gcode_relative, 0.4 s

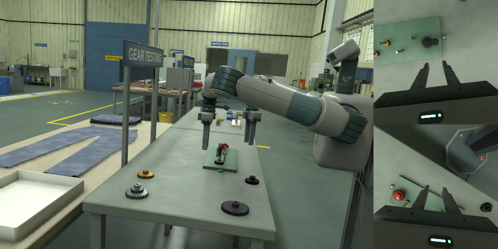R 432 -175 107, 0 -1 -100, -51 86 -1, 44. L 612 32 105, 1 -1 -100, -17 98 -1, 44. Base. Camera 285 1348 471, 30 -93 -20, -94 -32 7

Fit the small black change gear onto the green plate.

T1 G91 G1 X-14.0 Y63.4 Z-8.7 A0.3 B0.2 C-3.5 S44.2
T2 G91 G1 X27.8 Y92.5 Z-6.6 A-0.2 B0.1 C1.0 S44.2
